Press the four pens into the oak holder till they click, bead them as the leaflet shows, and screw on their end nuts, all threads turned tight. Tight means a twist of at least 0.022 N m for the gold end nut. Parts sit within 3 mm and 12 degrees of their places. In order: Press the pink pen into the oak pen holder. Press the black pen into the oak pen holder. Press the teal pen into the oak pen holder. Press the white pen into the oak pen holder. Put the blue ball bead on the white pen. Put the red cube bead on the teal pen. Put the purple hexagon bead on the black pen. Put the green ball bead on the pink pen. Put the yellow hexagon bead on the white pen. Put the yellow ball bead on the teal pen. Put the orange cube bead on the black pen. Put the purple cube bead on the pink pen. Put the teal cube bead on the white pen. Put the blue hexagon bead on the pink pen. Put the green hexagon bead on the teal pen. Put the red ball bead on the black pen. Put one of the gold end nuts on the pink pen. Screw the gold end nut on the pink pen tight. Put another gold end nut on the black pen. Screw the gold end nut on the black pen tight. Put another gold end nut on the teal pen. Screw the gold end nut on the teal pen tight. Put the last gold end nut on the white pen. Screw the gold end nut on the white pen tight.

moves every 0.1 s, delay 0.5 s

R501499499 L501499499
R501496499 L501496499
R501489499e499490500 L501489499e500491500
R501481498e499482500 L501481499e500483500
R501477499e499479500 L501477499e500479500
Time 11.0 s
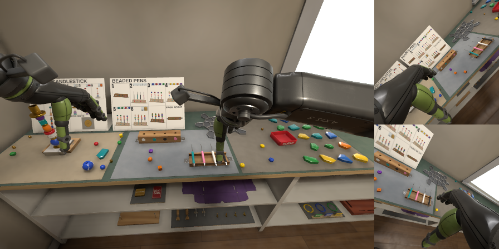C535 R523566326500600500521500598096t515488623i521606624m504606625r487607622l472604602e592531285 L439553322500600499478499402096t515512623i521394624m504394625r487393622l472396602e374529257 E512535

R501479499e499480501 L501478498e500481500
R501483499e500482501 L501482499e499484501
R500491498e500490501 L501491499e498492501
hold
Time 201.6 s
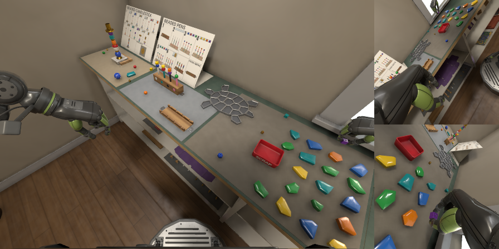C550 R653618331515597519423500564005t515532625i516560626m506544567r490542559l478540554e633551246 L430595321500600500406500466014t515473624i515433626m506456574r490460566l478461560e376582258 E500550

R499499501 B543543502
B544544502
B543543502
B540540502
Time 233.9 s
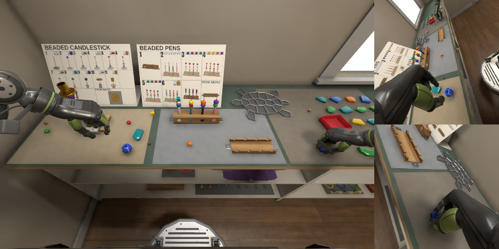C550 R642634331500600500440500580005t515533625i515563626m506544570r490540562l479540556e632557250 L430595321500600500406500466014t515473624i515433626m506456574r490460566l478461560e376581258 E500550

R461472515500496500500
R453482518500495500500t500509497r499501499l500501499
R451485519500494500500
R451486519500495500500
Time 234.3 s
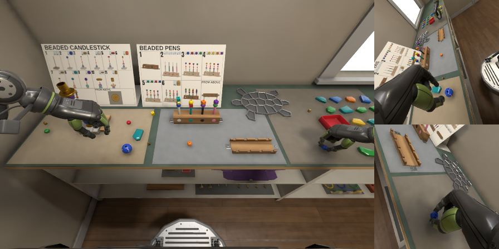C550 R641627331500600500440500580005t515533625i515562626m506544567r490540559l479540554e632554248 L430595321500600500406500466014t515473624i515433626m506456574r490460566l478461560e376581258 E500550

R450486519500495501500
R450486518500495501500e494501524
R451487518500495500500e493498524
R451487519500495500500
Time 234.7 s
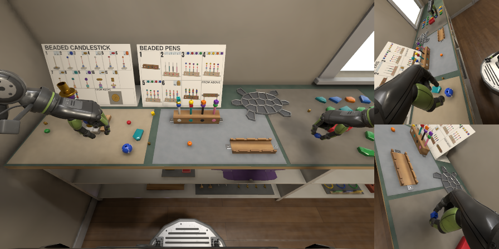C550 R625615337500600500436500577005t515533625i515562626m507544564r490541558l478541553e633553248 L430595321500600500406500466014t515473624i515433626m506456574r490460566l478461560e376581258 E500550

R451486518500495500500
R451486518501495500500
R452486518501495500500
R451486518500495500500
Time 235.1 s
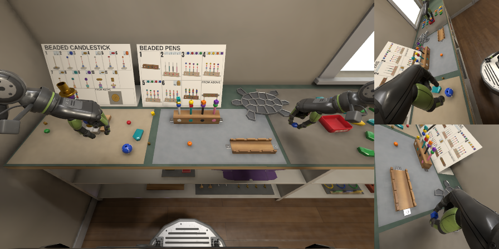C550 R604609346500600500430500571005t514533624i515562626m507544564r490541558l478542552e631554257 L430595321500600500406500466014t515473624i515433626m506456574r490460566l478461560e376581258 E500550

R451486518500495500500e478494535
R452487518500495501500
R452486519501495501500
R452486518501495500500
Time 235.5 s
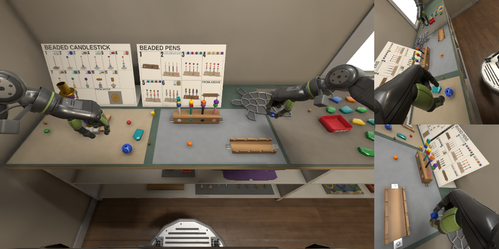C550 R582603355500600500425500566005t514533624i515562626m507544564r490541558l478542552e626553270 L430595321500600500406500466014t515473624i515433626m506456574r490460566l478461560e376581258 E500550

R451486518501495500500
R454489517500495500500
R460495515500495500500e467495525
R472501510
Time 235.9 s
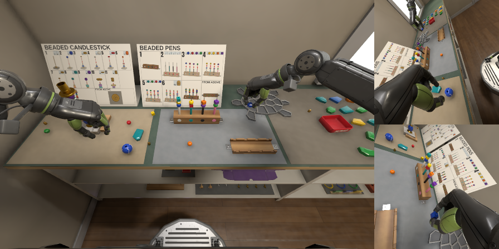C550 R561598363500600500420500560005t514533624i515562626m507544564r490541558l478542552e616552284 L430595321500600500406500466014t515473624i515433626m506456574r490460566l478461560e376581258 E500550

R488506504501499500500
R499506500
hold
Rt502509498i502490497r500501499
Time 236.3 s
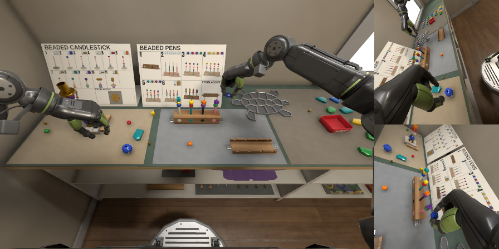C550 R539593371500600500415500553005t514533624i515562626m507544564r490541558l478542552e602551298 L430595320500600500406500466014t515473624i515433626m506456574r490460566l478461560e376581258 E500550

hold
hold
hold
R501500499
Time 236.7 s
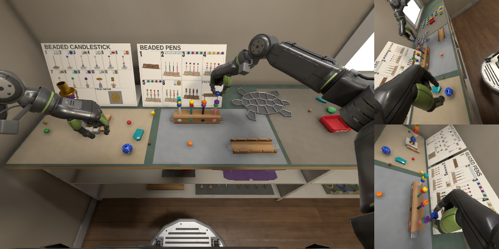C550 R532594374500600500414500551005t514533624i515562626m507544564r490541558l478542552e596550302 L430594320500600500406500466014t515473624i515433626m506456574r490460566l478461560e376581257 E500550

R502500498
R503500498
hold
hold
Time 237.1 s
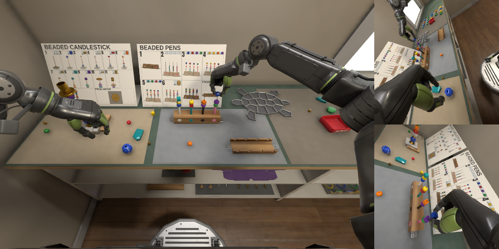C550 R532594374500600500414500551006t515532625i516562626m507544564r490542557l478542552e596550302 L430594320500600500406500466014t515473624i515433626m506456574r490460566l478461560e376581258 E500550

hold
R500500500
R500501500
R500501500
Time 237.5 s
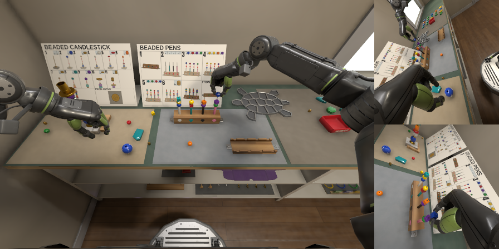C550 R532595374500600500414500551006t515532625i516562626m507544564r490542557l478542552e597551302 L430594320500600500406500466014t515473624i515433626m506456574r490460566l478461560e376581258 E500550

R500501500
R500500500
hold
hold
R501501498
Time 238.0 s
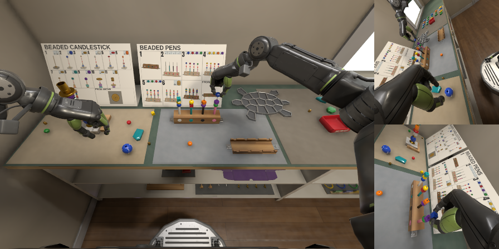C550 R532596375500600500414500551006t515532625i516562626m507544564r490542557l478542552e596551302 L430594320500600500406500466014t515473624i515433626m506456574r490460566l478461560e376581258 E500550

R501503498
R501508499
R501511499
R501510499
R501506499
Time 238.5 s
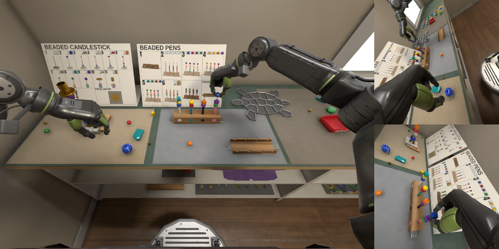C550 R532596375500600500414500551006t515532625i516562626m507544564r490542557l478542552e596551302 L430594320500600500406500466014t515473624i515433626m506456574r490460566l478461560e376581258 E500550

hold
hold
hold
R501499499500501500500t500505499i500495499
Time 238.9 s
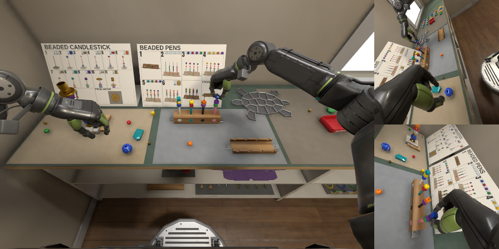C550 R532599375500600500414500551006t515532625i516562626m507544564r490542557l478542552e596553302 L430594320500600500406500466014t515473624i515433626m506456574r490460566l478461560e376581258 E500550

R501499499500503500500t500499500i500499500
Rt500498500i500502500
Rt500496500i500504500
Rt500493499i500508499m500500502r500500502l500500502
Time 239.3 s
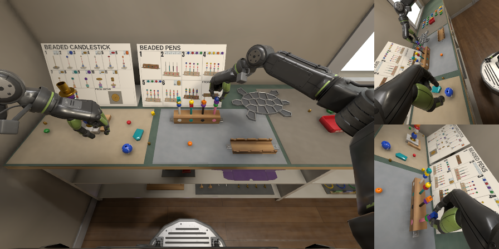C550 R532601375500600500414500551006t515532625i516562626m507544564r490542557l478542552e596554302 L430594320500600500406500466014t515473624i515433626m506456574r490460566l478461560e376581258 E500550

Ri499506499l500498504
Rt500497500i499503500m500499507r500498506l500499503 Lt500502500i500498500
R500492498500499500500m500499507r500499504l501498504 L494501502500497501500t500503500
R501482497500498500500t500501500i500499500m500500506r500500504l501499504 L483504505501493501500i500498500
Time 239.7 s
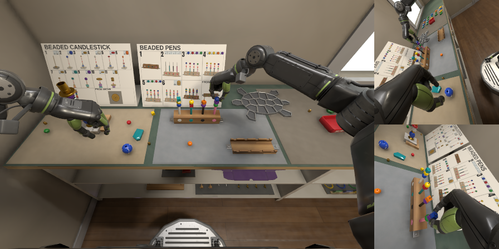C550 R532601375500600500415500553008t515530625i516563626m507544564r490542557l478542552e596554302 L430594320500600500406500466014t515473624i515433626m506456574r490460566l478461560e376581258 E500550

R508478488500497500500m500500502r500500502 L470508510502489502500
R518482473500496500500m500500502r500500502 L460511514502485503500
R525489464500496501500m500500502r500500502e534495474 L456512516503483503500
R529496460500496501500r500500502e535498470 L455512516503482503500
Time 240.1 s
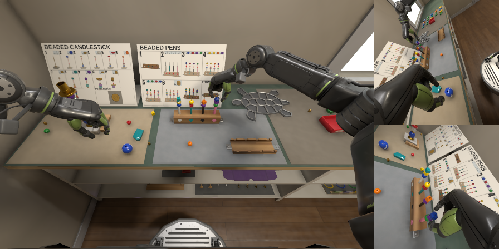C550 R532601375500600500415500553017t515524624i515570625m507544567r490542560l478540555e596554302 L430594320500600500406500466014t515473624i515432626m506456574r490460566l478461560e376581258 E500550

R529500459499496500500e533499468 L454513517503482503500
R529502459499496500500r500499501 L454513518503482504500
R528501459499496500500 L454513517502482504500
R528500459499496500500 L454512517503482503500
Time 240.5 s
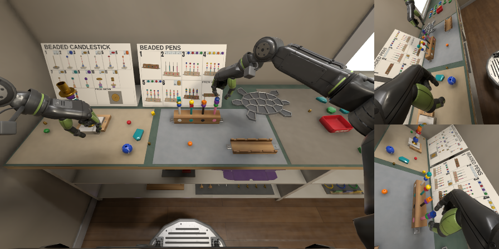C550 R536594369500600500413500549016t515525624i515569625m507543573r490541564l479539559e602551298 L418598325497600501413498451018t515476624i515430626m506456574r490460566l478461560e374579251 E500550

R529501459499496500500 L454513518503483503500
R529501459499496500500 L454513518503483504500
R528500460499497500500 L454512518503482504500
R526500462499497500500 L454513518503482504500
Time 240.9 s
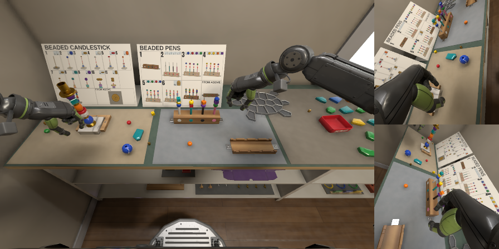C550 R548594352500600501410500544016t515525624i515569625m507543574r490541566l479539559e617550284 L397605333492600504430497429018t515476624i515430626m506456574r490460566l478461560e372578246 E500550

R521500470500497501500 L454513518503482504500
R514500480500498501500 L454513518503482503500
R507500489499499500500 L456514518503482503500
L458516518502483504500
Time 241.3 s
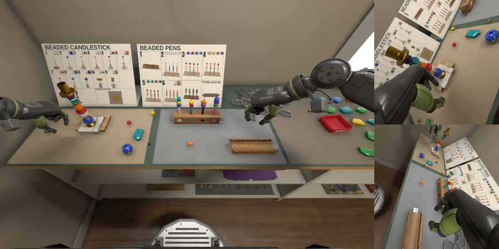C550 R560594334500600500408500539016t515525624i515569625m507543574r490540566l479539559e627551267 L375611341486599504451497413018t515476624i515430626m506456574r490460566l478461560e373579248 E500550

L469518513502488503500
L483520507
R501499499 L492517502
L497510500
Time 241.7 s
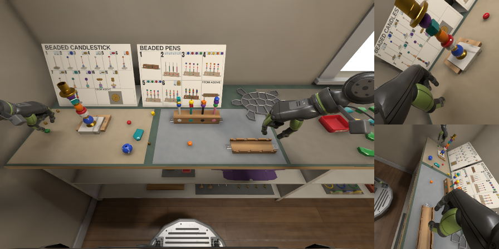C550 R569594321499600501406499535016t515525624i515569625m507543574r490540566l479539559e632550252 L354618349480598503477498403018t515476624i515430626m506456574r490460566l478461560e375581254 E500550

L499504500
L501501500
hold
hold
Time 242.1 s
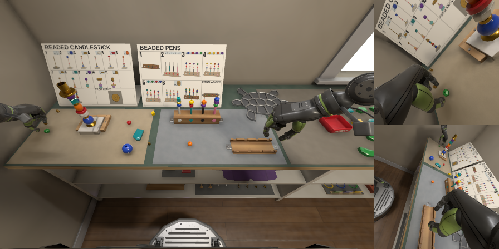C550 R570595320500600500406500535016t515525624i515569625m507543574r490540566l479539559e633550251 L340626354477597501494500400018t515476624i515430626m506456574r490460566l478461560e379583262 E500550

hold
hold
hold
L501498499
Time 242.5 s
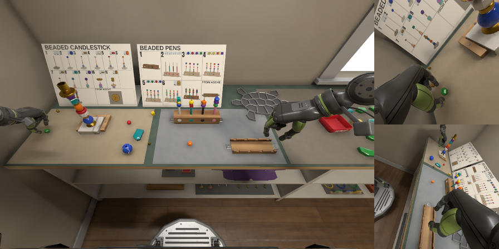C550 R570594320500600500406500535016t515525624i515569625m507543574r490540566l479539559e633550251 L339630355476597501494500400018t515476624i515430626m506456574r490460566l478461560e380584263 E500550

L502498499
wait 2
L499502499
L498506500
L498511501500499500500
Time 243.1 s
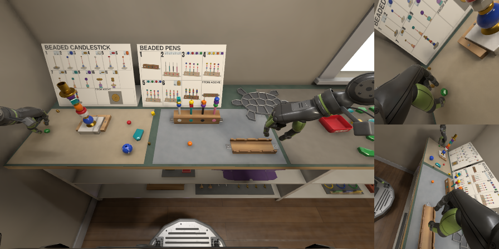C550 R570595320500600499406500535016t515525624i515569625m507543574r490540566l479539559e632550251 L339630355476597502494500400018t515476624i515430626m506456574r490460566l478461560e380584263 E500550

L498512501
L499510500
L499505499
L500502499
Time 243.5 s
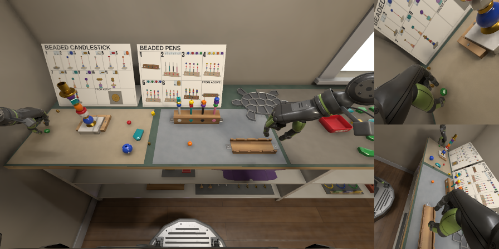C550 R570595320500600499406500535016t515525624i515569625m507543574r490540566l479539559e632550251 L339631355476597501494500400018t515476624i515430626m506456574r490460566l478461560e380584263 E500550

hold
hold
Lt500494500i500506500
hold
